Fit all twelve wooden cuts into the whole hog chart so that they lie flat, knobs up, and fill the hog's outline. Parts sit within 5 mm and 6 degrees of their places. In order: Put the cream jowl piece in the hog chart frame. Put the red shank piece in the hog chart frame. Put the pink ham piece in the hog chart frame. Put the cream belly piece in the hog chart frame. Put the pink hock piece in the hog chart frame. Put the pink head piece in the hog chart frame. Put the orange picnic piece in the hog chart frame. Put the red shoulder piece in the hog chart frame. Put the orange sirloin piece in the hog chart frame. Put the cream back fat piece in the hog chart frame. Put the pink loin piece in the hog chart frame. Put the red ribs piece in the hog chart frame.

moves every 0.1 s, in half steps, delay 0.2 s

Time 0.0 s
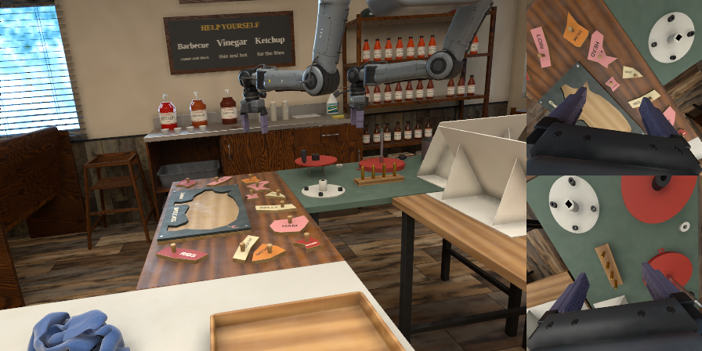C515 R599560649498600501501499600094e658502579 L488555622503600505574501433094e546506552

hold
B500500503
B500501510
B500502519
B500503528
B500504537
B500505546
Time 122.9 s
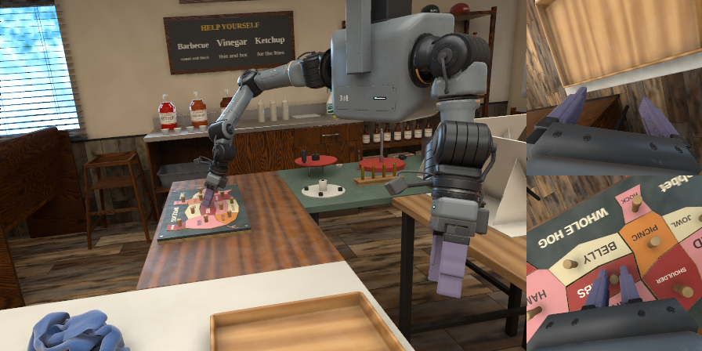C515 R436615580458591505512500599030e487506635 L562583370478593470529535589094e609581453

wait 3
R500478500
R500450500500500500540
R500424502500500500540
R498408502500500500540
R498410500500500500540
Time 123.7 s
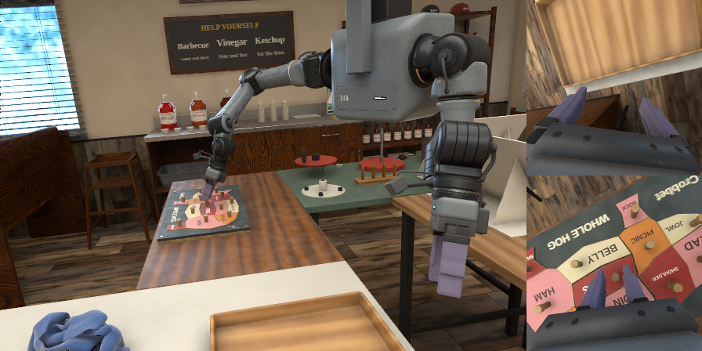C515 R436607580458591504512501599032e489505636 L562583370478593470529535589094e609581453

R500424500500500500540
R500448500500500500540
R500470500500500498528
R500486500
hold
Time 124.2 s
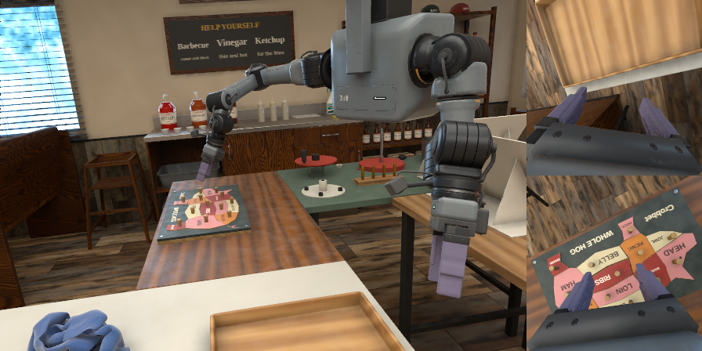C515 R436587581458591504511501599082e495501641 L562583370478593470529535589094e609581453

hold
hold
hold
hold
hold
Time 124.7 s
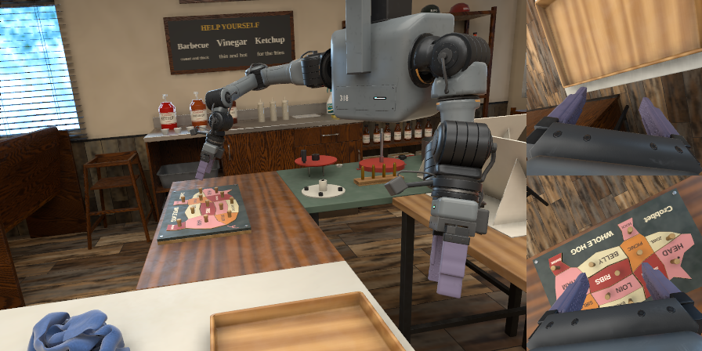C515 R436586581458591504511501599094e495500641 L562583370478593470529535589094e609581453

hold
hold
hold
hold
hold
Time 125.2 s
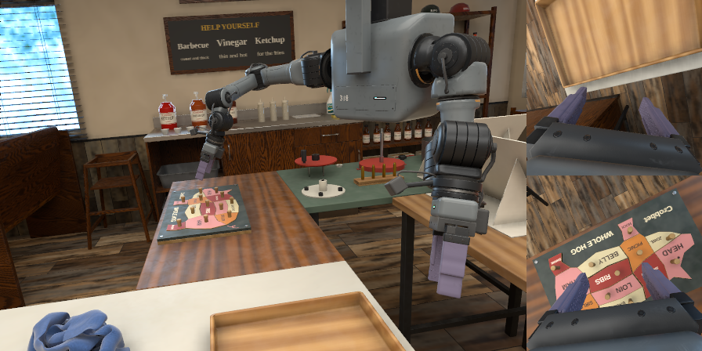C515 R436586581458591504511501599094e495500641 L562583370478593470529535589094e609581453

done
